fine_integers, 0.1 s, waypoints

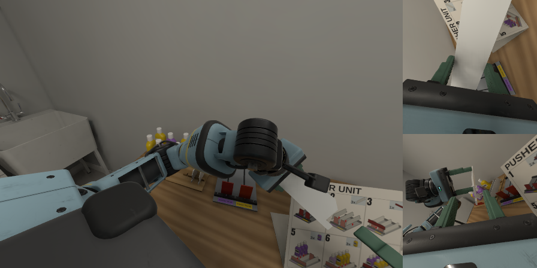R 412 -77 1139, 42 91 1, 65 -29 -70, 50. L 472 65 1135, 63 -30 -72, -64 31 -70, 59. Base. Head 41 31. Camera 122 60 1432, 64 56 -52, 66 -75 0
41158,-7660,113905,-16173,-2863,-9562,5018,47237,6515,113508,-13770,21881,-8880,5894,0,0,0,7219,5458

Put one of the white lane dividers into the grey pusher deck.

41122,-7288,113671,-16181,-2857,-9460,5018,47268,6515,113503,-13705,21928,-8892,4895,8,-25,-1,7155,5454
